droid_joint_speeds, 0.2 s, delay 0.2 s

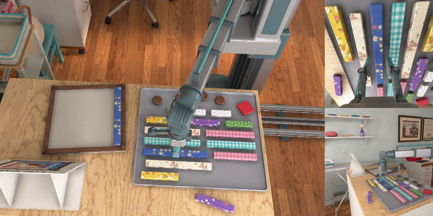R joints -70 89 126 150 0 -89 70, 308 690 53, 0 0 -100, -1 -100 0, 37. Torso joints 660. Camera 373 1256 1220, -1 -54 -84, -100 -3 3

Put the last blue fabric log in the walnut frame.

[0.00, -0.10, 0.001, 0.001, 0.00, 0.10, 0.00, 0.62, 0.000]
